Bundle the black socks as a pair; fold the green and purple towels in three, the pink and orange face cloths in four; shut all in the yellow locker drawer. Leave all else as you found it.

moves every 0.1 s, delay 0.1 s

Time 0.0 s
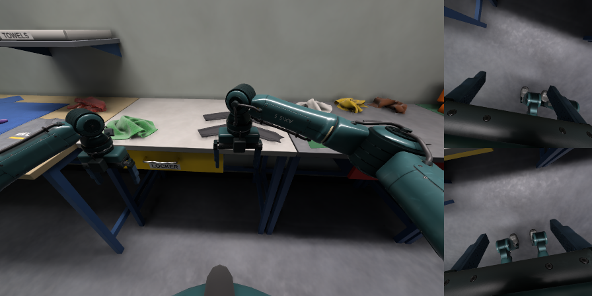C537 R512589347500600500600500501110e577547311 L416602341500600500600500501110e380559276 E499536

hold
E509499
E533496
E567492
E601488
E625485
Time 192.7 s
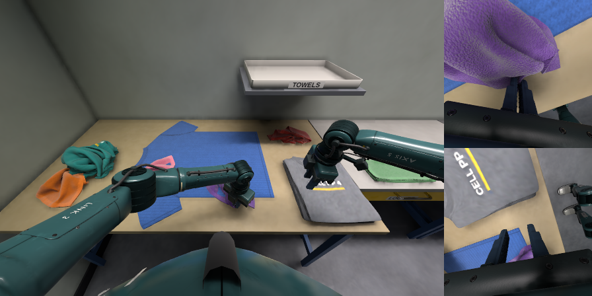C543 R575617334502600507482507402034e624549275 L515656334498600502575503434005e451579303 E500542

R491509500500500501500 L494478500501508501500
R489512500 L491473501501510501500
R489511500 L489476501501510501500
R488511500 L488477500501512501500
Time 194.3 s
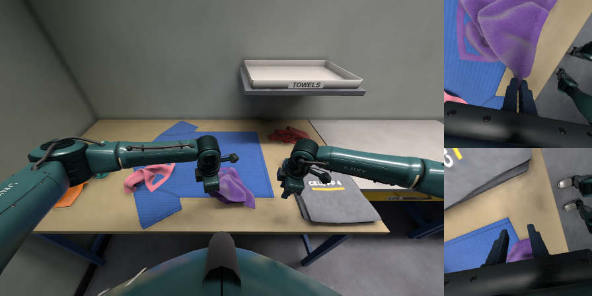C543 R557632334501600507482507402034e615558286 L490628334499600509517509402005e420561307 E500542

hold
hold
hold
hold
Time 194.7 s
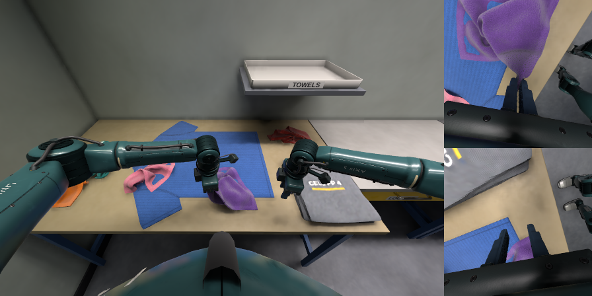C543 R557632334501600507482507402034e615558286 L490628334498600509516509402005e420561307 E500542

hold
R485504499500496500500
R471508499500492500500
R465513498499489500500 L500500500
R470515499499490500500
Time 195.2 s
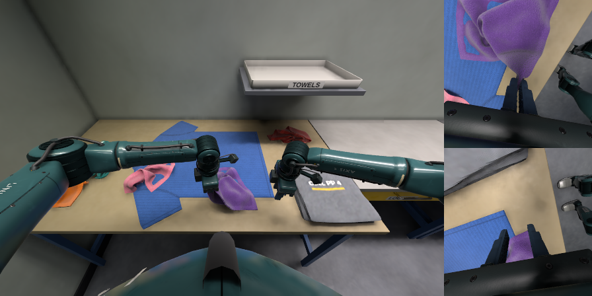C543 R550634334500600507489507401034e612559289 L490628334498600509516509402005e420561307 E500542

R475518499500490500500
R478519499501490500500
R481521499500491500500
R485523499500492500500
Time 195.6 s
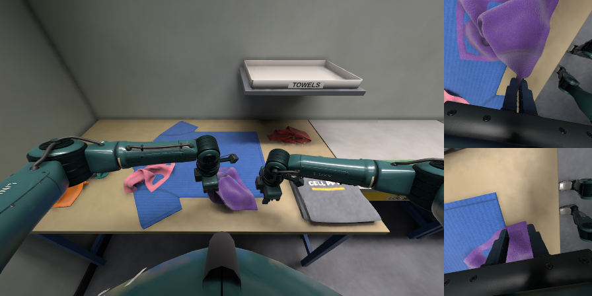C543 R539642333500600507504507400034e604564294 L490628334498600509516509402005e420561307 E500542

R489527500500494500500
R493528500500496500500
R496518500
hold
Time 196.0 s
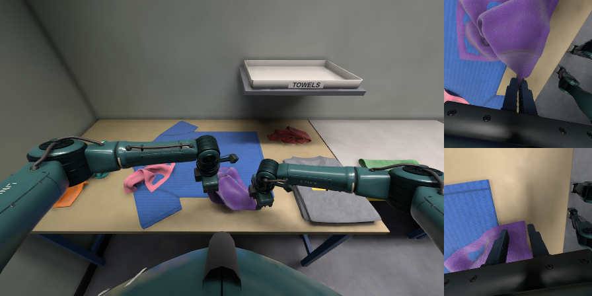C543 R535652333499600506511506401034e598570296 L490628334498600509516509402005e420561307 E500542

hold
hold
R500504501
R499509502
R499512502
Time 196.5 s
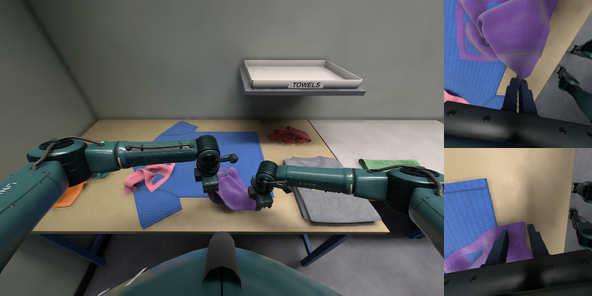C543 R535653333499600507511507401034e597571296 L490628334498600509516509402005e420561307 E500542

R500511502501500500500
R500507501
hold
hold
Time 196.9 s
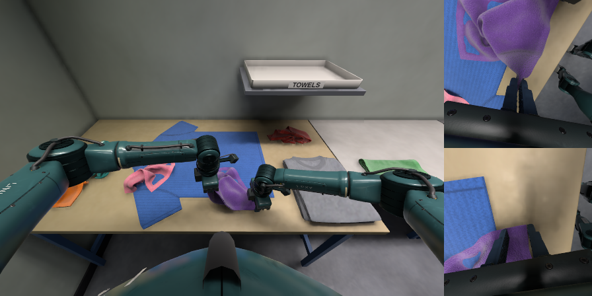C543 R535658334499600507512507401034e596573296 L490628334498600509516509402005e420561307 E500542

hold
R500500500
R500502500
R500503500
R500504500
R500503501
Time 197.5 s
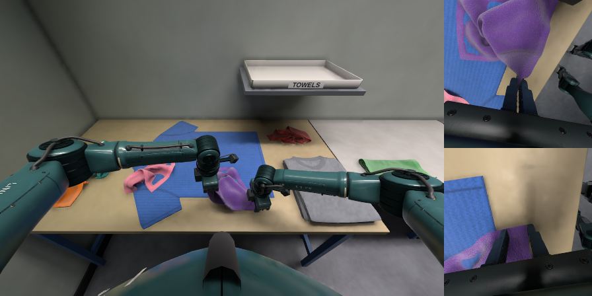C543 R535658334499600507511507401034e595573296 L490628334498600509516509402005e420561307 E500542

R500503500
R500503500
hold
R500503500
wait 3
R501503500500500500490
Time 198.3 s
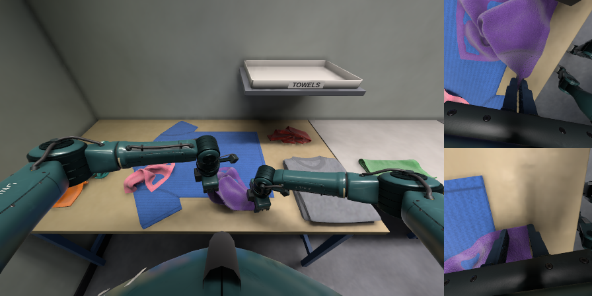C543 R535659334499600507512507401034e595573296 L490628334498600509516509402005e420561307 E500542

R501503500500500500490
R500503500500500500490
R500503500500500500496
hold
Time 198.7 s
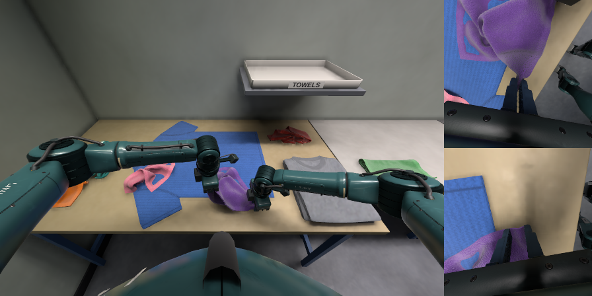C543 R535659334499600507512507401021e595573296 L490628334498600509516509402005e420561307 E500542

hold
hold
hold
hold
hold
hold
hold
hold
hold
hold
hold
hold
hold
hold
R501504500
hold
R501503500
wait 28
R501503500500500500490
R501503500500500500490
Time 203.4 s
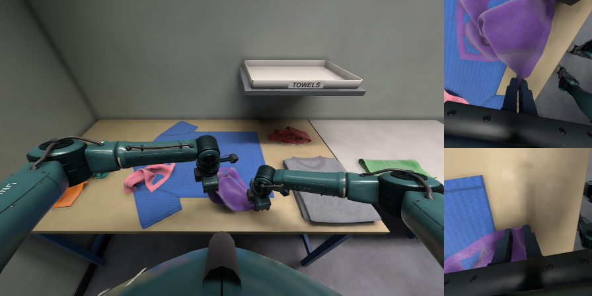C543 R535659334499600507512507401021e595573296 L490628334498600509516509402005e420561307 E500542

R500503500500500500493
R500503499500500499494
R500503499500500499494
R501503499500500500500
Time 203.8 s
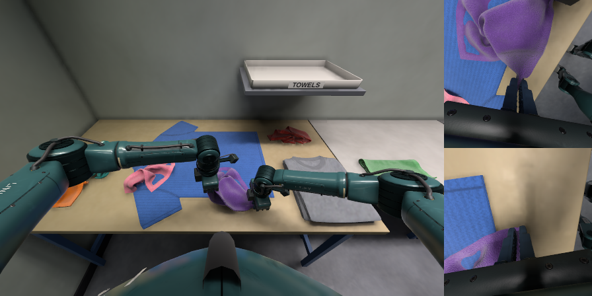C543 R535659334499600507512507401005e595574296 L490628334498600509516509402005e420561307 E500542

hold
hold
R500503500499500500490
hold
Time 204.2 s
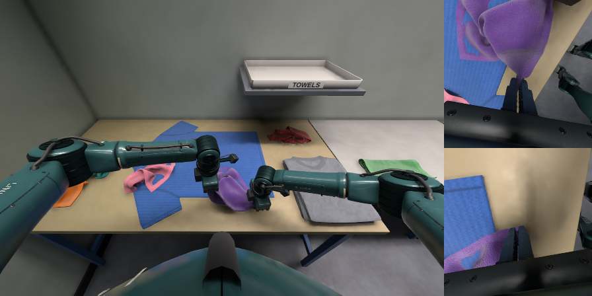C543 R535659334499600508512508401004e595573296 L490628334498600509516509402005e420561307 E500542

hold
hold
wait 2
R501490501501501500500 L497497502500502500500
R502477503502502500500 L494494504501503500500
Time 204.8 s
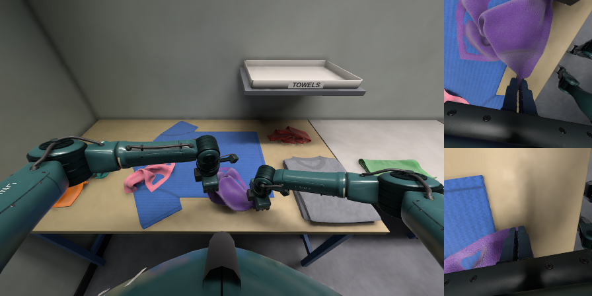C543 R535659334499600507512507401004e595573296 L490628334498600509516509402005e420561307 E500542

R502468505502503500500 L492491505502504500500
R502467504501503499500 L493491504502504500500
R501466505502503500500 L493489505501504500500
R502468505502503500500 L494489505501504500500
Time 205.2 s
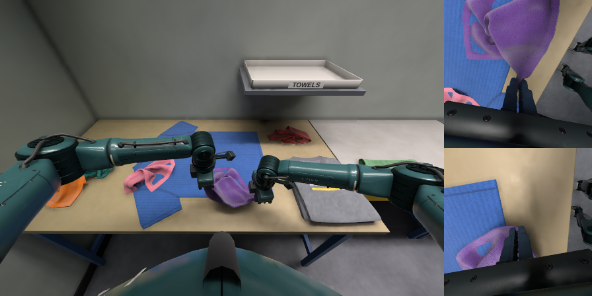C543 R535646336499599510508510401004e598568296 L487624336499599511511511401005e417559307 E500542

R502468505502503500500 L494487506502504500500
R501467505502503500500 L494487506502504500500
R501468505502502500500 L495486506502504500500
R500468506502502500500 L496485506502503500500
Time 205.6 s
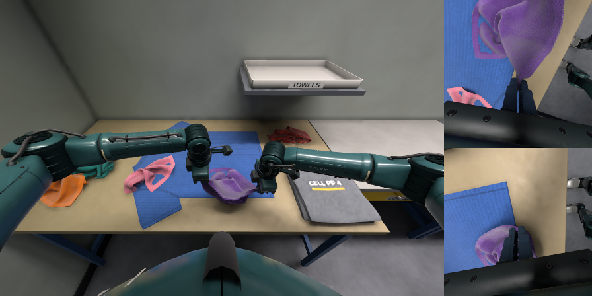C543 R536633338500599513504513401004e601563296 L484619339500599513505513401005e414556306 E500542

R500468507503502500500 L496483507503502500500e495489500
R500468507504502500500 L496482507504501500500e495488500
R501468507505501500500 L497480507505501500500e495486500
R500467508505501500500 L497478508505501500500e496488500
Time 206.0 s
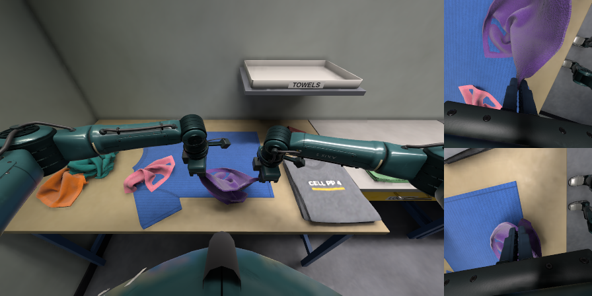C543 R536619341500598518502518402004e603557297 L483612341500598518502518402005e412552306 E500542

R500467508505501500500 L497476508505501500500e497488500
R500467508505501500500 L496475508505500500500
R500468509505501500500 L497473509505500500500
R500468509505501500500 L497473509504501500500
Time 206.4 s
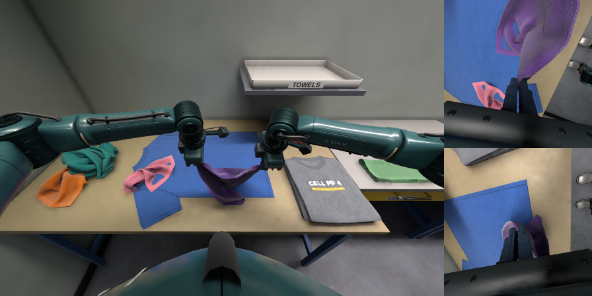C543 R536606344500597525501525403003e604551297 L481602345500597525502525403005e410547306 E500542

R500468509505500500500 L498472509505501501500
R500468509505500500500 L498472508505500501500
R500468509505501500500 L499471508505500500500
R499467509505501500500 L498471509505501500500
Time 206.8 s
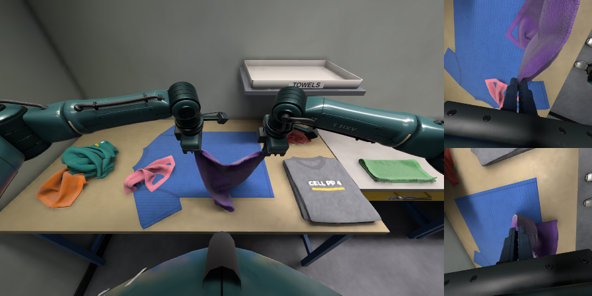C543 R536592348500595531501531405003e604546298 L480590348500595532501532405005e410542306 E500542

R499468509505501500500 L498471510505501500500
R500468510506501500500e498484501 L498471510505501500500
R500468510506501500500e498483501 L499471510505500500500
R500468510506500500500 L499471510506500500500
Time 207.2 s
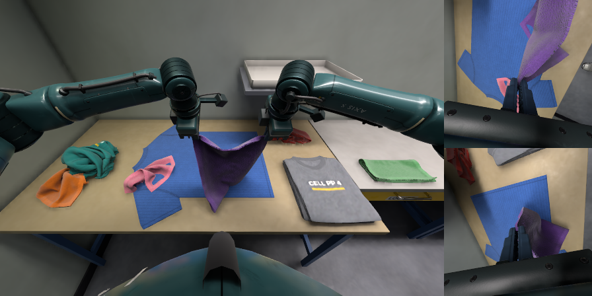C543 R536579352501592539499539408003e603540299 L480578352500592538499538408005e409537306 E500542

R500468510506500500500 L500471511506500500500e501485499
R500468511507500500500 L499470512506500500500e502483499
R500467511507500500500 L499470511506500500500
R500468511506500500500 L500470511507500500500
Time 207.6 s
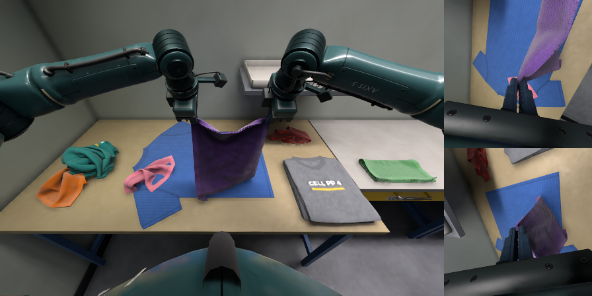C543 R536566356501589546499546411003e602534299 L479566357500589546500546411005e410531305 E500542

R500468512506500500500 L500468512507500500500
R500469512507500500500 L499468512506500500500
R500468512507500500500 L499468511506500500500
R500468512506500500500 L499468512506500500500
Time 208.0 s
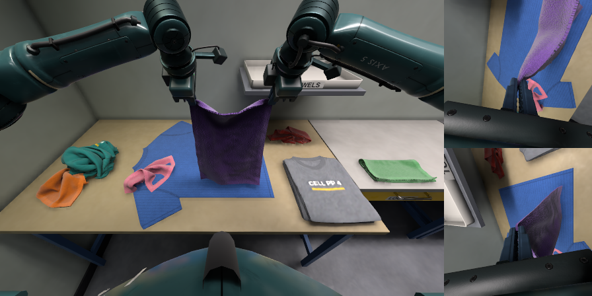C543 R536552361501584554499554416003e601529300 L479553362500584553500553416005e411525305 E500542

R500468512506500500500 L499467512506500500500
R500469512507500500500 L499466512506500500500
R500469512507500500500 L499466512507500500500e505484497
R501470512506500500500 L499468512506500500500e505485497
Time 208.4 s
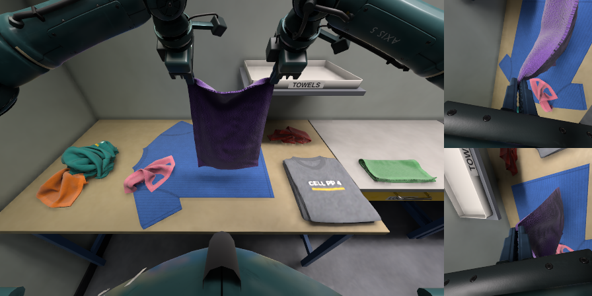C543 R536539366501579561499561421003e598523300 L479539367500580560500560420005e413520304 E500542

R500481508504500500500 L499479508504500500500e504490498
R500493503
R500500501
hold
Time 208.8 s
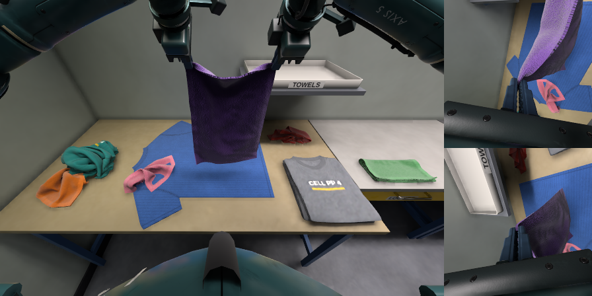C543 R536532369501576564499564424003e596520300 L478532370500577564499564423005e415516304 E500542

hold
hold
hold
R500501499
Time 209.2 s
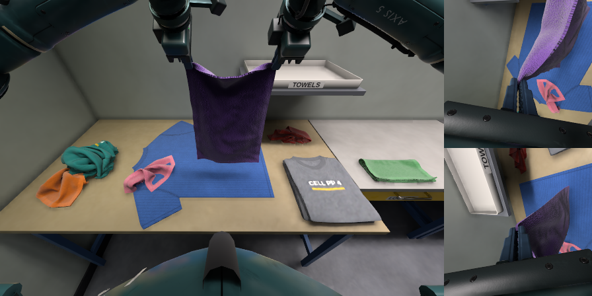C543 R536532369501576564499564424003e596520300 L478532370500577564500564423005e415516303 E500542

hold
R500500500
hold
hold
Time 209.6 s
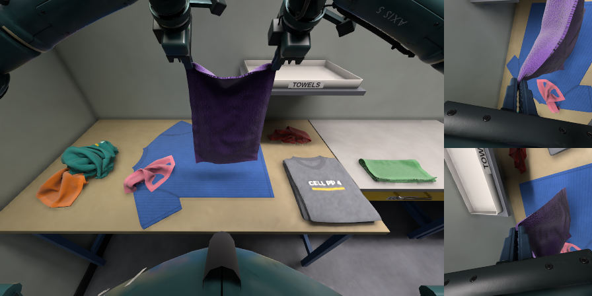C543 R536533369501577564499564423003e597520300 L478532370500577564500564423005e415516304 E500542

hold
hold
hold
B500498500
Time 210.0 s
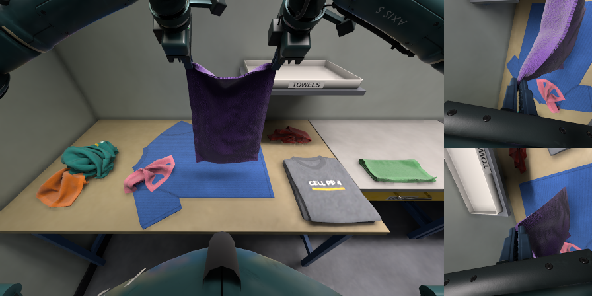C543 R536533369501577564499564423003e596520300 L478532370500577564500564423005e415516304 E500542

B500496500
B500494500
B500493500
R500500500 B500491500
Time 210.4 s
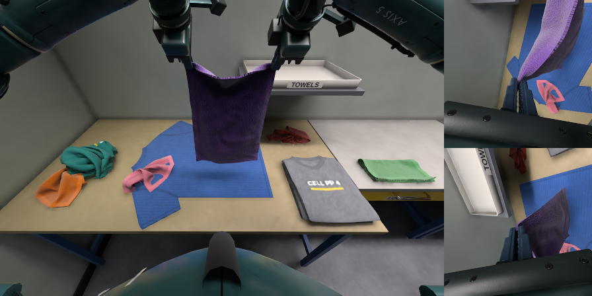C543 R536533369501577564499564423003e596520300 L478532370500577564500564423005e414516304 E500542

B500489500
B500488500
B500487500
B500485500
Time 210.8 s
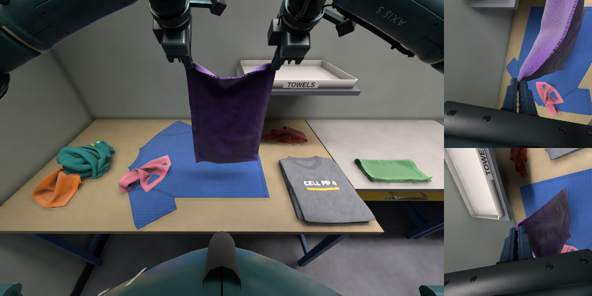C543 R536533369501577564499564423003e596520300 L478532370500577564500564423005e414516303 E500542

B500483500
B500481500
B500480500
B500479500
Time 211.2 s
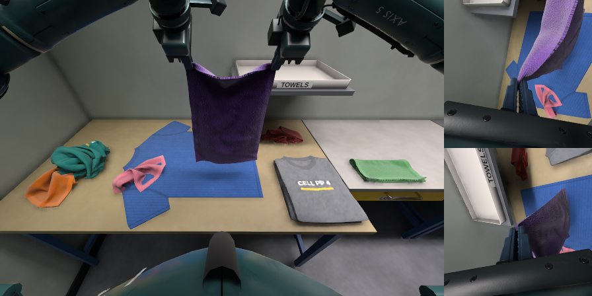C543 R536533369501577564499564423003e595520300 L478532370500577564500564423005e414516303 E500542

B500477500
B500476500
B500475500
B500473500
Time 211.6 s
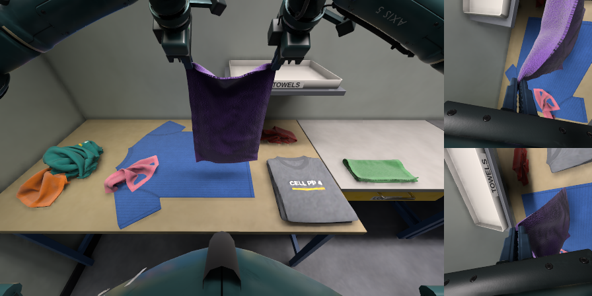C543 R536533369501577564499564423003e595520300 L478532370500577564500564423005e413516303 E500542

B500472500
B500470500
B500469500
B500469500
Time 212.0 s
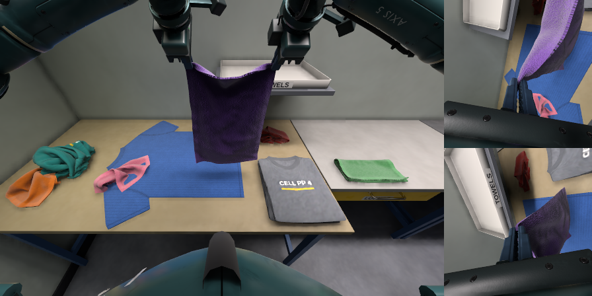C543 R536533369501577564499564423003e595520300 L478532370500577564500564423005e413516304 E500542

B500468500
B500466500
B500464500
B500464500
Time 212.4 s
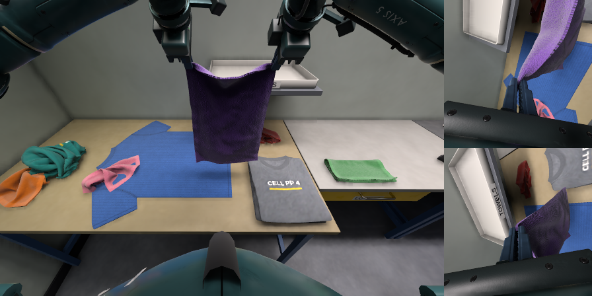C543 R536533369501577564499564423003e595520300 L479532370500577564500564423005e413516304 E500542

B501463500
B501463500
B500461500
B500461500
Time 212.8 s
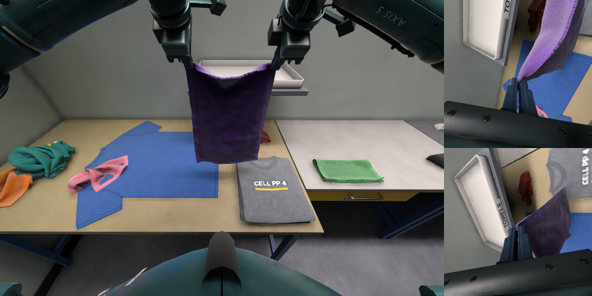C543 R536533369501577564499564423003e595520300 L478532370500577564500564423005e413516303 E500542

B500460500
B500460500
B500459500
B500459500
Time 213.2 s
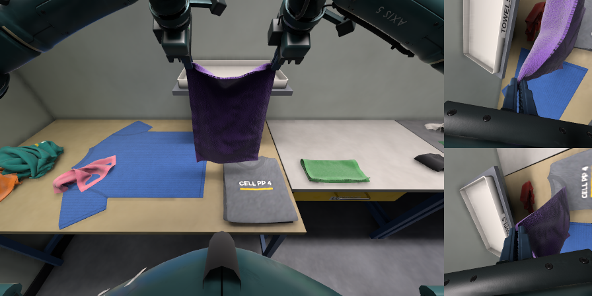C543 R536533369501577564499564423003e595520300 L478532370500577564500564423005e413516303 E500542

B500458499
B500457500
B500457500
B500457500
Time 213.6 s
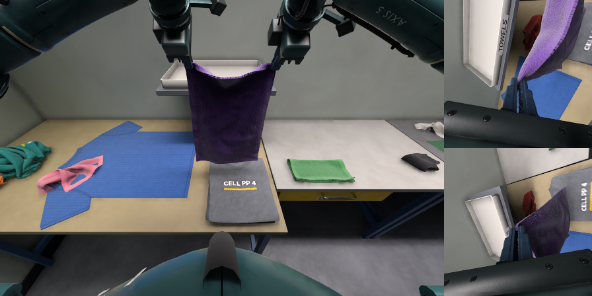C543 R536533369501577564499564423003e594520300 L478532370500577564500564423005e412516304 E500542

B500458500
B500456500
B500456500
B500457500
